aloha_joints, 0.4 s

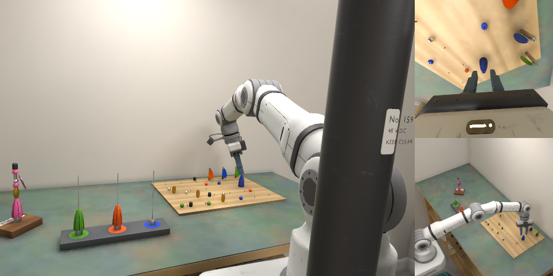R joints 10 66 42 -19 76 -73, 766 -202 79, -12 -30 -95, 93 -38 0, 29. Torso joints 496. Base. Camera -245 342 376, 92 -36 -15, -35 -93 6
[0.183, 1.160, 0.731, -0.330, 1.333, -1.276, 0.26, 0.496, 0.000, 0.000, 0.000]

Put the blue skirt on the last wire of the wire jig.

[0.183, 1.188, 0.736, -0.332, 1.302, -1.265, 0.26, 0.496, 0.000, 0.000, 0.000]
